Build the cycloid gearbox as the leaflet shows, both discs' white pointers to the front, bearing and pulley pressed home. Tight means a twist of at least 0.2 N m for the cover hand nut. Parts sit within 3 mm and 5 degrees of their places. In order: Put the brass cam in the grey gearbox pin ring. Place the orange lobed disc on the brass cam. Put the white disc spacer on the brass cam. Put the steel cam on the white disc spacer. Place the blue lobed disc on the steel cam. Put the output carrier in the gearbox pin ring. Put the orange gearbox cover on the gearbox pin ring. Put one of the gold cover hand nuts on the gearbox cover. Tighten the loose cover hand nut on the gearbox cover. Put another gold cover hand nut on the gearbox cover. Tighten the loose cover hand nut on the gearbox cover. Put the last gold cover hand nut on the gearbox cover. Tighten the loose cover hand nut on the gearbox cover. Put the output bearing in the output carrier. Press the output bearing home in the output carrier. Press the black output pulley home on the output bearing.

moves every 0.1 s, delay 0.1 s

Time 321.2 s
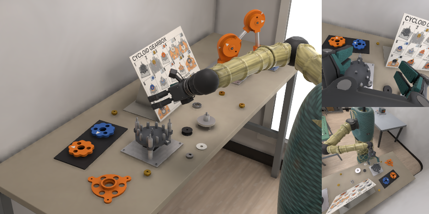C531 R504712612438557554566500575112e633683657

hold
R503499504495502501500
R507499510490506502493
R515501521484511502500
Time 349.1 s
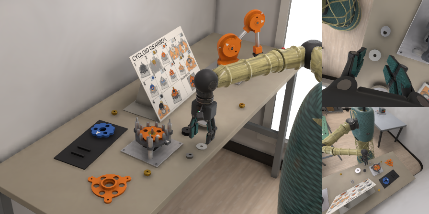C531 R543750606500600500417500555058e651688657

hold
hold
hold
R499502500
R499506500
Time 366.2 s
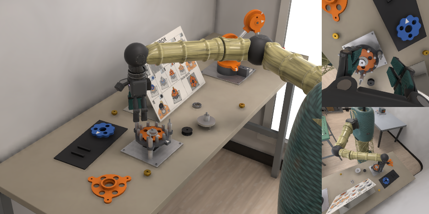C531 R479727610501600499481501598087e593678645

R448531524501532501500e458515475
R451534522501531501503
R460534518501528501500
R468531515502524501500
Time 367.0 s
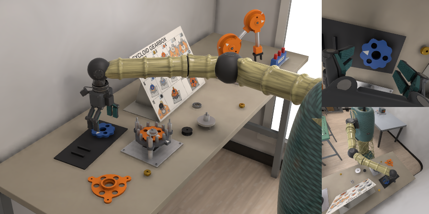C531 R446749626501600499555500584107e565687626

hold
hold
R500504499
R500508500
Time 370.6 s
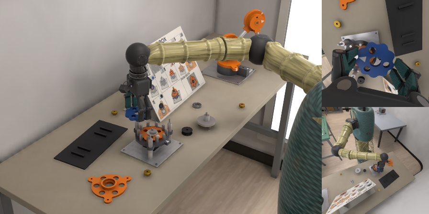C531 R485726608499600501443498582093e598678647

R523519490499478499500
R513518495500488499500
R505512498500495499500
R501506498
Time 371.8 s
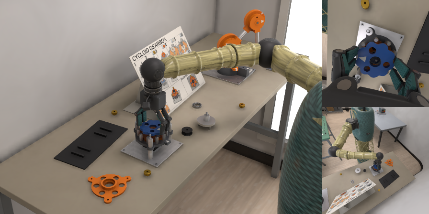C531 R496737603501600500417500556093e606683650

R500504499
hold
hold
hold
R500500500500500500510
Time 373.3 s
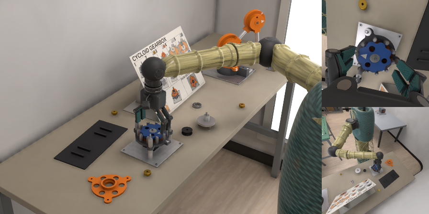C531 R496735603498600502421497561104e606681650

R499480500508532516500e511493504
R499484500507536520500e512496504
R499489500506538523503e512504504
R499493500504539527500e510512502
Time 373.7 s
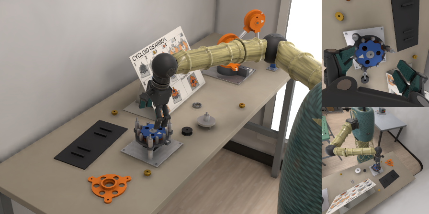C531 R496726603480596518458475587106e611679652

R499495501502539530500e509518501
R499497501499536533500e511523501
R499499500497533534500
R499499500495528531500
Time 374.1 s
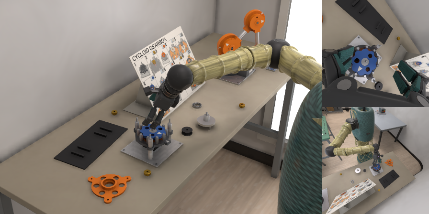C531 R495724603457581539526469592109e615686653

R499500500495523528500
R499501499497516521500e503525497
R499501499498509514500
R499501500499505507500
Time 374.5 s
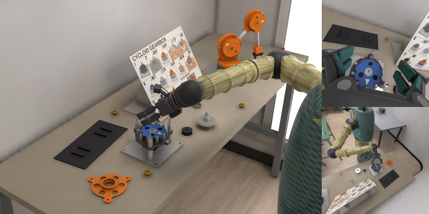C531 R495723603443564552564495576109e617697652

hold
R500500500
hold
hold
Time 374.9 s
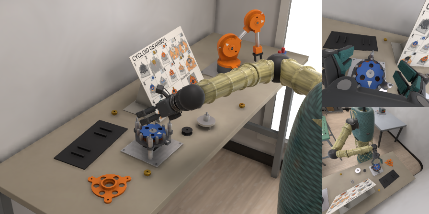C531 R495724603442561554568500573109e617699651

R503499499497500497500
R506499498493500493493
R514501497488500487500
R522505496483500481490
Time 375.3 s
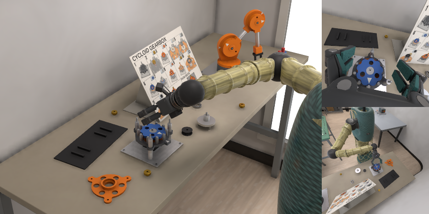C531 R497724603446569549568500573102e618698652

R530509495478500476500e507495502
R535514493474500472496e509501502
R534515492474500472500
R529515493477500476500e506491503
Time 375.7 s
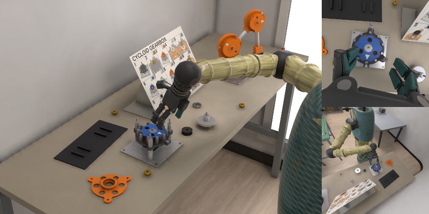C531 R510728601477595522568500573091e621696653

R521513495484500482500e504489503
R513509497490500488500
R506505498494500494500
hold
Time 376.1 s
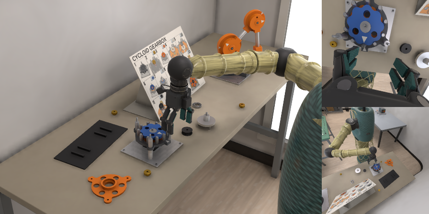C531 R518733599499600501568500574091e623694654

hold
hold
R503496501501499502500
R508492505502498504500
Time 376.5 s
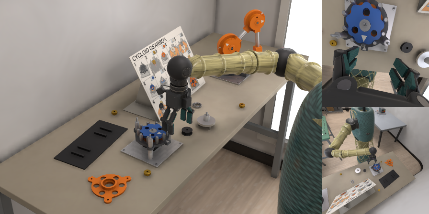C531 R518733599500600500568500574091e623694654

R518489511504496509500
R527490517506494513500
R536492522508494515500
R541495525509494516500e579496502
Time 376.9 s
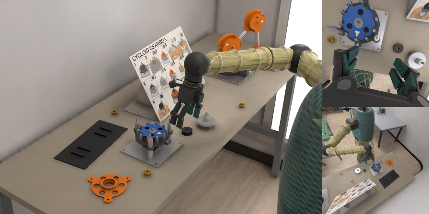C531 R528729605484598507562505578091e637691656

R542499526508494515500e583498496
R543503526507494513500
R543504526507495512500
R542506525508496512500
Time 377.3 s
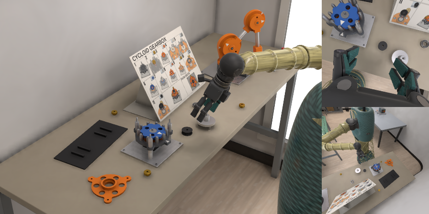C531 R546729616462591516553508584091e673689655

R541507525508496511500
R541508525507496511500
R541510525508496512500
R541512524509496513500
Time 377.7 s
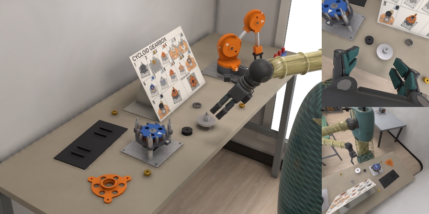C531 R564732628446581523547506588091e707680645

R538514523510495513500
R535515522510496513500
R528515517508497510500e533478472
R519512511505498507500e518484483
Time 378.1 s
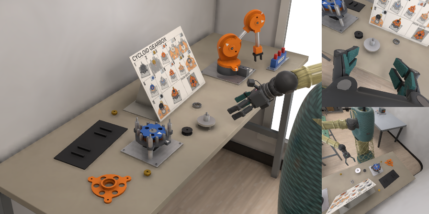C531 R580738638430565530540501591091e733668628

R510507506503499504500e509493491
R503503502
hold
hold
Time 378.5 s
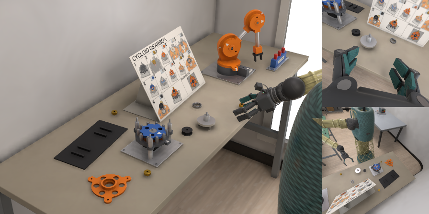C531 R584741640426560531539500592091e739664623

R493496501498500496500
R485493502496500492500
R472491503495500487500
R462490504494500484500
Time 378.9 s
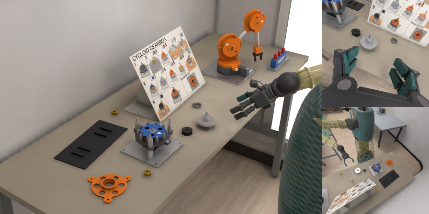C531 R580739641432567529539500592091e735665626

R456492503493500483500
R455493504493500483500
R453494503493500484500
R451497503494500485500e425530532
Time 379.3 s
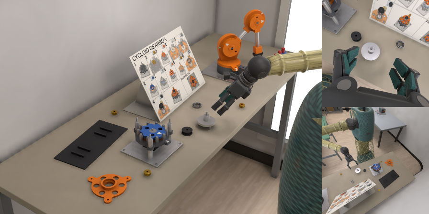C531 R561736643450584520538500592091e712679642

R450499504494500485500e422527527
R450502505494501485500e419523521
R449503505494501484500
R448506504494500483500
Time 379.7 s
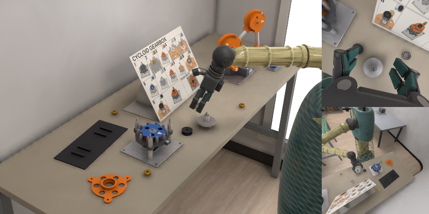C531 R540736645471595511538501592091e679690654

R451508504494500483500
R456510504494500484500e425509500
R467510503496500488500
R479508501498500492500
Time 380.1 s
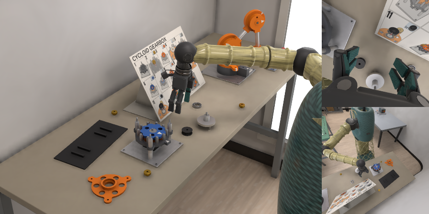C531 R520740646495600501538501593091e645694656

R491504501500501496500
hold
R500500500500500500500
R500500500
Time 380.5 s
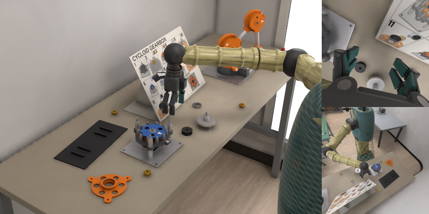C531 R516742647501600500539500592091e635695655

hold
R500500499501500501496
R505496499502499504500
R510492499502498510485
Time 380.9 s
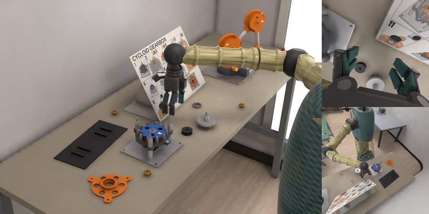C531 R516742647499600500538500592088e635695655

R520488499504497518500
R530486497507496524484
R535487496508495527500
R536491495508495527500e587496488
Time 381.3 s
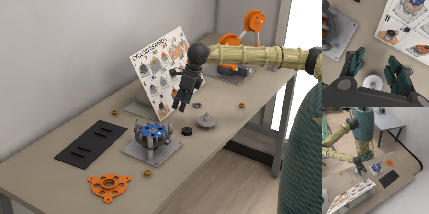C531 R526737646471595508533502594060e656694656

R536493495508495527494
R536496496508495526500
R536499496509495526500
R530502496507496522500
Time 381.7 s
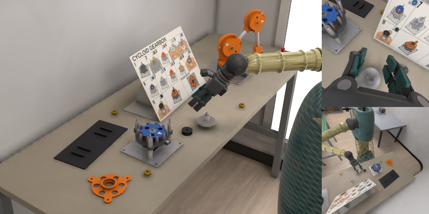C531 R541735645436576515525502597055e693689650

R521504496505497515500
R510504498503499508500
R503502499
R500501499500500501500
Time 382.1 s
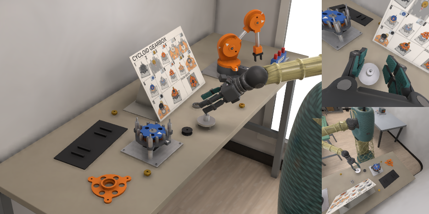C531 R549736644423561518522499597055e711682643

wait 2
R499499499
hold
R499499499
R498499499
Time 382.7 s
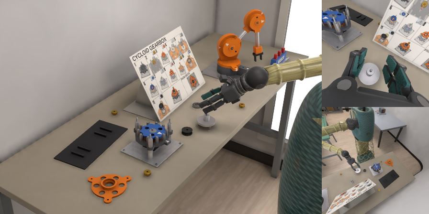C531 R549736644422560518522500597055e712682642

hold
R499500499
hold
hold
R500503499
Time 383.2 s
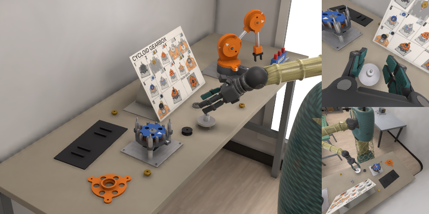C531 R549736643422560518522500597055e711682643

R501507498
R501512498
R500516499499499500500
R500519500
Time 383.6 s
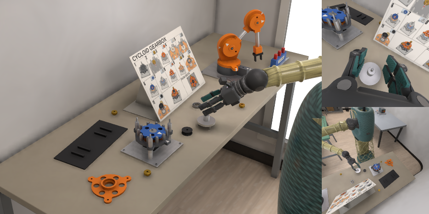C531 R549739643422560518522500597055e711683643

R500519500500500500500
R500515499
R500508499
R500503499
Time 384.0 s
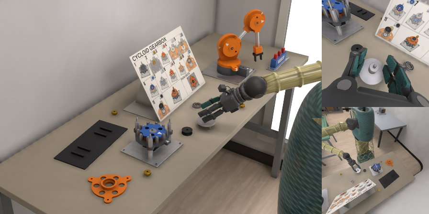C531 R549747643422560517522500598055e710685643

hold
hold
R500500500500500500460
R500500500500500500460
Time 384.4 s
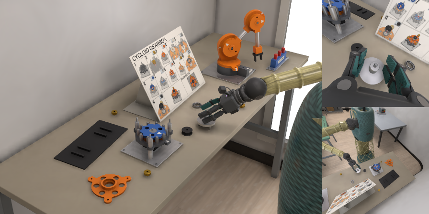C531 R549748643422560517522500598055e710685643

R500500499500500500460
R499499499500500500466
hold
hold
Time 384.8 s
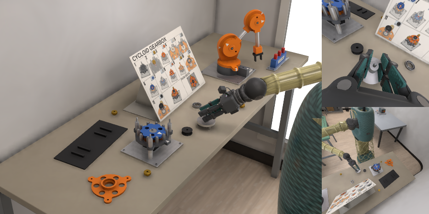C531 R549748643422561517522500598024e710685643

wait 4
R501499500
hold
hold
hold
R499493499
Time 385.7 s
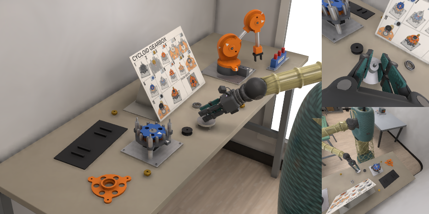C531 R549748643422560517522500598024e710685643

R498484498500501500500
R495471495500503500500
R489461491500505500500e492501504
R480454485500507500500e479509509
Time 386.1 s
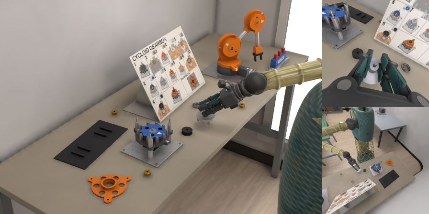C531 R548739642423560519525500597024e710684643

R471453479500509500500e464516515
R463457473500510500500e445523519
R457465468501511500500
R454475466501511500500
